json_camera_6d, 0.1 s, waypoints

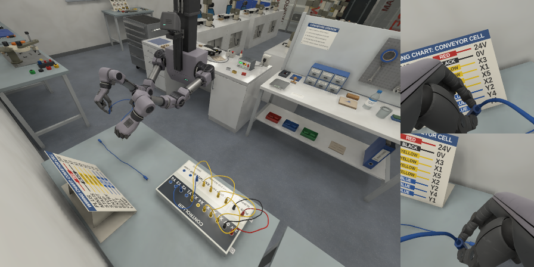R -579 -144 1128, 27 82 50, -71 52 -48, 1, tips 12 34 124, 21 56 126, 5 45 63, -12 42 56, -28 39 51. L -420 6 955, -43 55 72, 56 -47 69, 2, tips 13 -34 124, 21 -57 125, 5 -44 66, -12 -42 59, -27 -39 54. Base. Camera 936, 6 -73 -68
{"right": {"position": [-0.579, -0.144, 1.128], "rotation": [0.655, 0.227, -0.721, -0.708, 0.519, -0.480], "gripper": 0.001, "thumb": [0.012, 0.034, 0.124], "index": [0.021, 0.056, 0.126], "middle": [0.005, 0.045, 0.063], "ring": [-0.012, 0.042, 0.056], "little": [-0.028, 0.039, 0.051]}, "left": {"position": [-0.420, 0.006, 0.955], "rotation": [-0.713, -0.694, 0.104, 0.557, -0.469, 0.686], "gripper": 0.002, "thumb": [0.013, -0.034, 0.124], "index": [0.021, -0.057, 0.125], "middle": [0.005, -0.044, 0.066], "ring": [-0.012, -0.042, 0.059], "little": [-0.027, -0.039, 0.054]}, "base": [0.000, 0.000, 0.000]}

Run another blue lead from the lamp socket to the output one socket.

{"right": {"position": [-0.535, -0.161, 1.087], "rotation": [0.588, 0.017, -0.808, -0.668, 0.574, -0.474], "gripper": 0.000, "thumb": [0.015, 0.045, 0.121], "index": [0.020, 0.045, 0.122], "middle": [0.005, 0.045, 0.063], "ring": [-0.011, 0.042, 0.057], "little": [-0.027, 0.039, 0.052]}, "left": {"position": [-0.464, -0.042, 0.934], "rotation": [-0.626, -0.773, -0.099, 0.539, -0.521, 0.661], "gripper": 0.000, "thumb": [0.015, -0.038, 0.122], "index": [0.021, -0.053, 0.124], "middle": [0.005, -0.044, 0.066], "ring": [-0.011, -0.042, 0.059], "little": [-0.027, -0.039, 0.054]}, "base": [0.000, 0.000, 0.000]}
